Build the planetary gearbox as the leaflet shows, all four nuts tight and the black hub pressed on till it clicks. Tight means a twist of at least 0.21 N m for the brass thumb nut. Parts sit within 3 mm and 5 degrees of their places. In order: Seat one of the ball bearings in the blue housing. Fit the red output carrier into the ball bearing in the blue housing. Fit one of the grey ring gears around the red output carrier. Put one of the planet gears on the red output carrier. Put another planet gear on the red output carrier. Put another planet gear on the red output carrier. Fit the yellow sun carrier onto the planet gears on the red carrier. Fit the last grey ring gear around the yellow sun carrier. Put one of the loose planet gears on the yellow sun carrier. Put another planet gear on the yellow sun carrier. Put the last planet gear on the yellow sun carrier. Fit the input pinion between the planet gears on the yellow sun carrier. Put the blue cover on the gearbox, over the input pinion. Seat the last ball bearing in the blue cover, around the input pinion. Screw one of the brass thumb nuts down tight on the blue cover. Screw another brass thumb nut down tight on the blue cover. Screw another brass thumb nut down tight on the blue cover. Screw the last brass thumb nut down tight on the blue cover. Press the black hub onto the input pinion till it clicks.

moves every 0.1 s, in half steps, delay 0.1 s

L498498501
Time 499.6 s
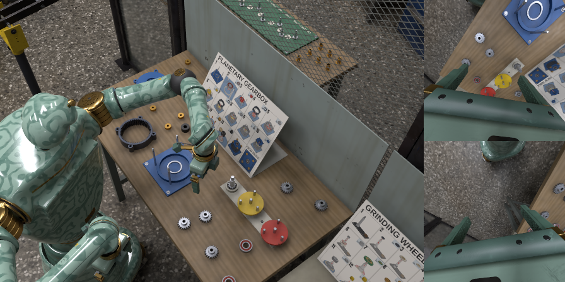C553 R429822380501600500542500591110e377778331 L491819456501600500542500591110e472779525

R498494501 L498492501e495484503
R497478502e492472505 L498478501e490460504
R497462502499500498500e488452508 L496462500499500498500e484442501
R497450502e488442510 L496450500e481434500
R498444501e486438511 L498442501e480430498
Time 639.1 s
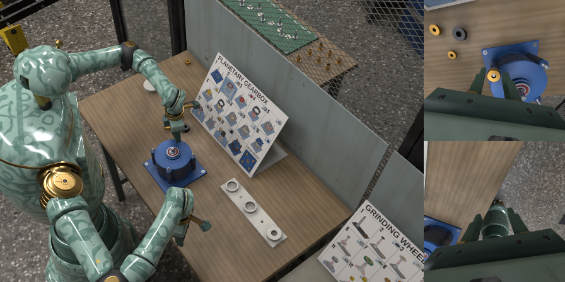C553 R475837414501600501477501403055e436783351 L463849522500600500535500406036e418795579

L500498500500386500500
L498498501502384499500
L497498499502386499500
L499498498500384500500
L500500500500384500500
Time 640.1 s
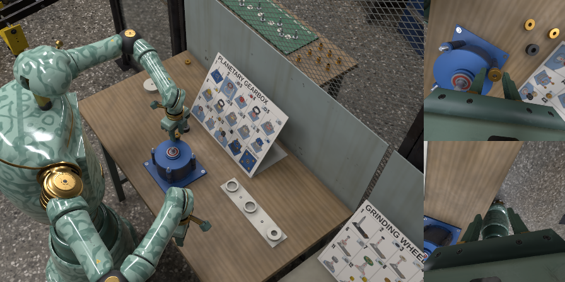C553 R475837414501600501477501403055e437784351 L463849522500600500552500585036e421781579

L499498498500386500500
L500498500499392498477
L500498500499434498500
hold
L499500498500498500500
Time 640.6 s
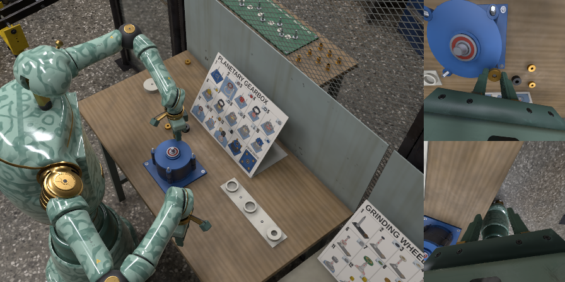C553 R475837414501600501477501403055e437784351 L463849522501600500460500592027e422774578

L499500498500508500500
L499500498498550501500
L498500497498596501500
L498500497500614500500
L498500497498618501500
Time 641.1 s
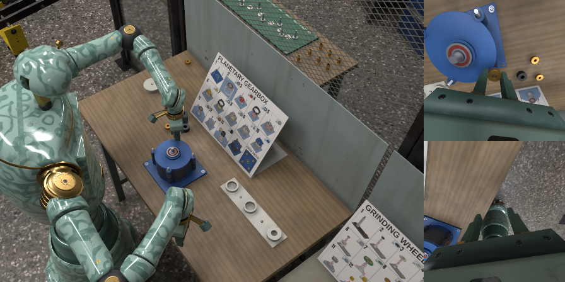C553 R475837414501600501477501403055e437784351 L463849522500600501495499600027e421776579

L499500498498620501500
L499500498498618501500
L499500498498618501500
L499500498498618501500
L499500498498620501500
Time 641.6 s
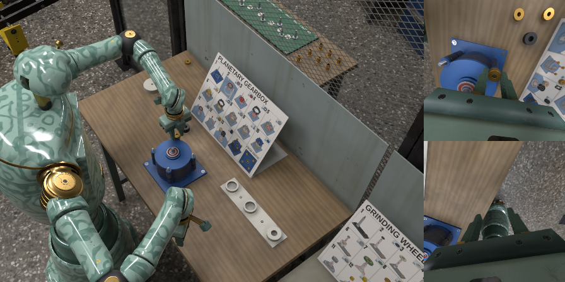C553 R475837414501600501477501403055e437784351 L463849522500600501587499549027e420783579

L499500498498618501500
L499500498498618501500e494534499
L499500498500618500500
L499500498500618500500
L499500498498618501500
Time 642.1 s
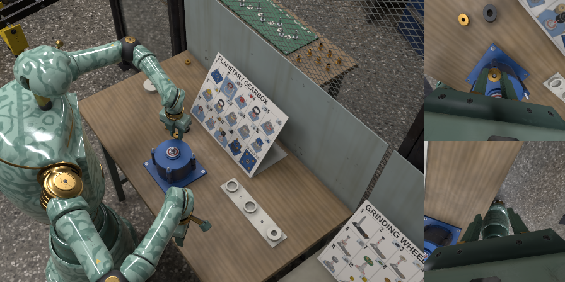C553 R475837414501600501477501403055e437784351 L463849522501600500582500443027e419791580

L499500498499618503500
L499500498500618500500
L499500498500618500500
L499500498498616501500
L498500497498618501500e494532490
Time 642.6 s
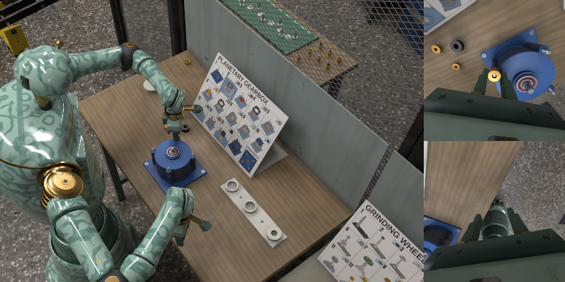C553 R475837414501600501477501403055e437784351 L463849522501600501484501401027e417797579

L498500497498618501500
L498500497498618501500
L498500497498608501500
L498500497498566501500
L498500497498524501500
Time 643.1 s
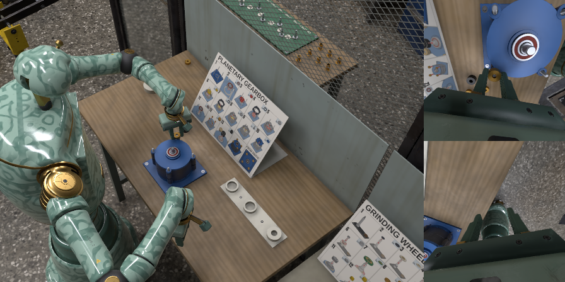C553 R475837414501600501477501403055e437784351 L463849523501600501405501469027e416804577

hold
hold
L498500497498500501515
L498500497498500501509
hold
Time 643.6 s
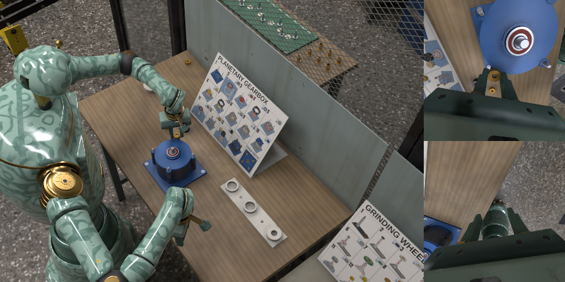C553 R475837414501600501477501403055e437784351 L463849522501600501402501479038e416805576

hold
L498500501500492500500
L500500500500452500500
L500498500500406500500
L500498500502388499500e504478507
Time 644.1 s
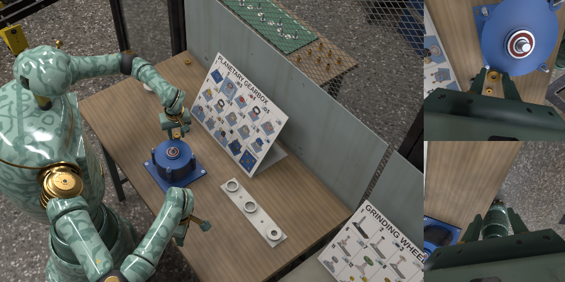C553 R475837414501600501477501403055e437784351 L463849522500600500407500463036e416804576

L498498501502386499500
L500498500500382500500
L500500500500384500500
L498500501502386499500
L498498501502386499500
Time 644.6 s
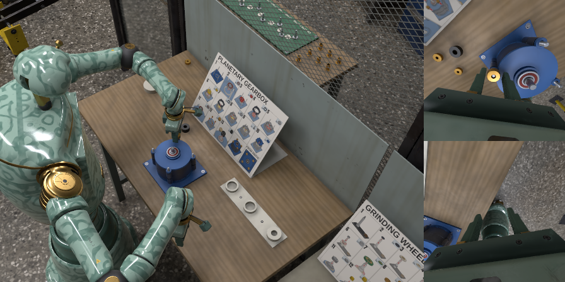C553 R475837414501600501477501403055e436783351 L463849522500600500491500400036e417797578

L499498498499384498500
L499498498499382498500
L498498501500384500500e504482502
L500498500500384500500
L500500500500384500500
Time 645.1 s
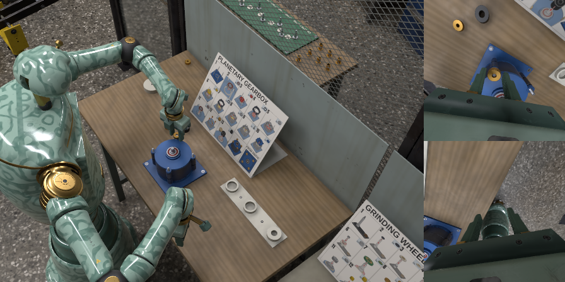C553 R475837414501600501477501403055e437783351 L463849522501600500586500448036e419791580

L500500500500386500500
L500498500502384499500
L498498501502384499500
L497498499500384500500
L500498500500386500500
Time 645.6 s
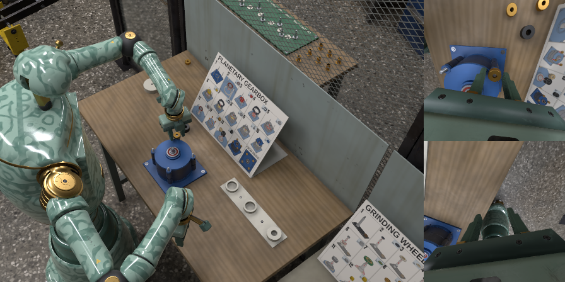C553 R475837414501600501477501403055e437784351 L463849522501600501584499555036e420783579

L500498500500384500500
L500498500500384500500
L499498498499382498500
L497498499499392498478
L498498501500436500500
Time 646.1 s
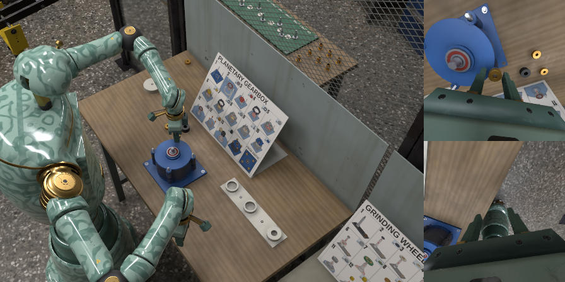C553 R475837414501600501477501403055e437784351 L463849522501600501487499599036e421776578

L500500500500480500500
hold
L502500499500508500500
L500500500500550500500
L500500500498596501500
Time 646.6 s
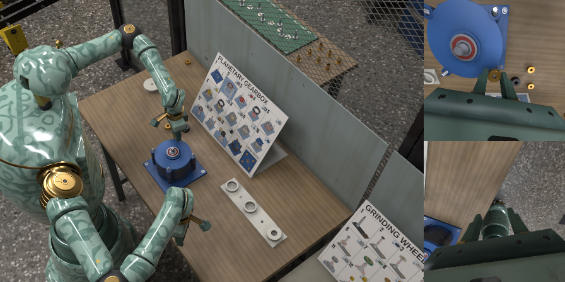C553 R474837414501600501477501403055e437784351 L463849522500600501461500592027e422774578

L501500497498614501500
L501500497500616500500
L501500497498618501500
L501500497498618501500
L501500497498616501500
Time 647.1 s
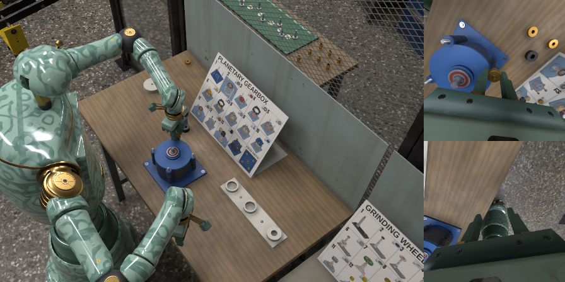C553 R474837414501600501477501403055e437784351 L463849523500600501558499581027e421781579

L500500496498620501500
L500500496498618501500
L500500496498616501500e493534500
L500500496498618501500
L498500497499618503500
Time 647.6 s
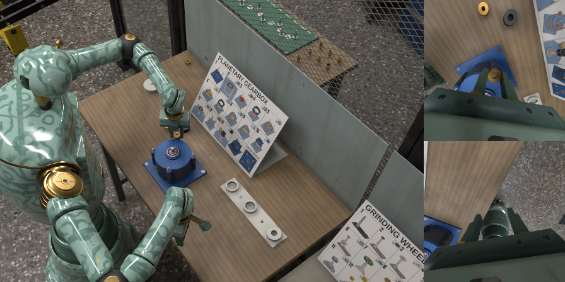C553 R475837414501600501477501403055e436783351 L463849523501600501599499484027e419788580

L498500497499618503500
L497500495499618503500
L498500497499618503500
L498500497499618503500
L498500497499616503500
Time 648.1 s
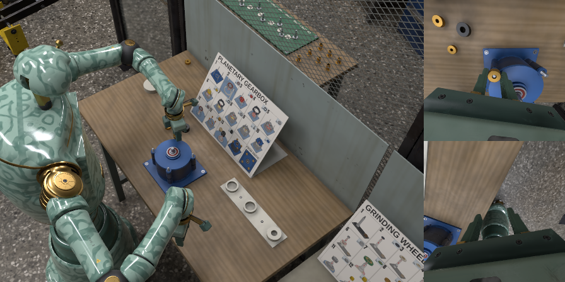C553 R475837414501600501477501403055e436783351 L463849523501600501528500404027e418795579

L496500498499618503500e496532493
L496500498498620501500
L496500498498618501500
L496500498498616501500
L496500498498608501500
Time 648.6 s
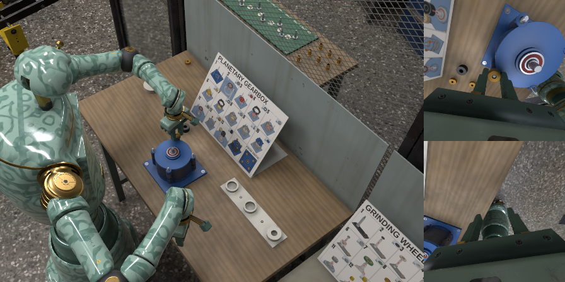C553 R475837414501600501477501403055e437784351 L463849522501600501426501433027e416802577

L497500499499570503500
L497500499499526503500
hold
hold
L497500499498500501515
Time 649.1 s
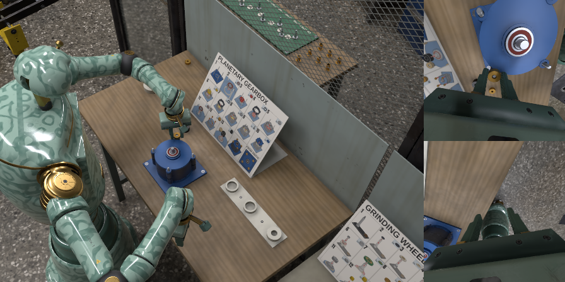C553 R475837414501600501477501403055e437784351 L463849522501600501402501479027e416805576

L497500499498500501509
L500500500501492502500
L500500500501450502500
L500498500500406500500
L500498500501388497500e503480508
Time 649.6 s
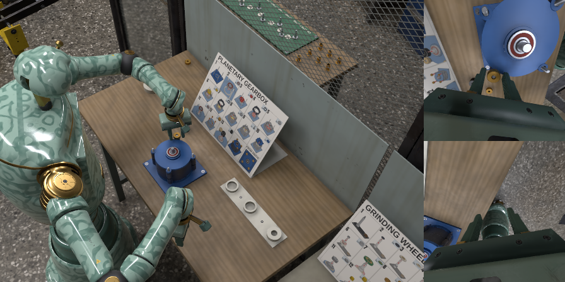C553 R475837414501600501477501403055e437784351 L463850522500600501407500463036e416804576

L498498501502384499500
L497498499500384500500
L500498500499384498500
L500500500500386500500
L498500501500384500500
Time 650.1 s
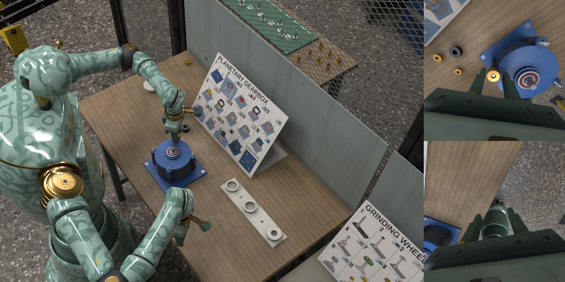C553 R475837414501600501477501403055e437784351 L463850522501600500491500400036e417797579

L500498500502384499500
L500498500502384499500
L499498498500386500500e503482501
L497498499500384500500
L498498501500384500500
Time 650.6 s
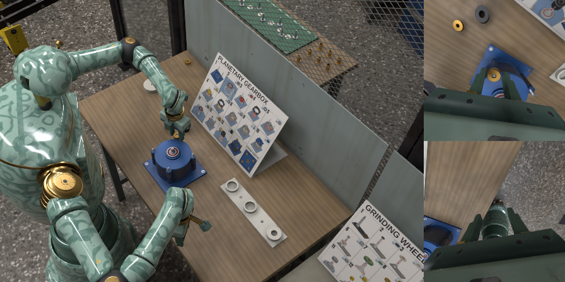C553 R475837414501600501477501403055e437783351 L463850522500600500586500448036e419791579

L498500501502384499500
L500498500502384499500
L500498500500386500500
L500500500500386500500
L500500500500384500500
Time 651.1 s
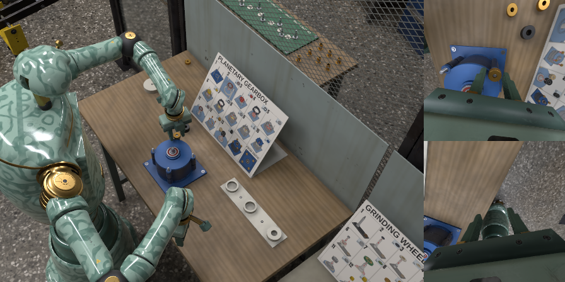C553 R475837414501600501477501403055e437783351 L463850522500600501584499554036e420784579

L500498500500384500500
L497498499500384500500
L497498499502384499500
L500498500501392497478
L500498500499436498500
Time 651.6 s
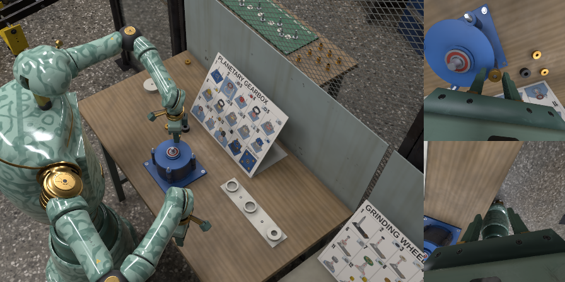C553 R475837414501600501477501403055e437783351 L463850522500600501487499599036e422776578

L499498498498478501500
hold
L499498498500510500500
L499498498500550500500
L499500498500594500500
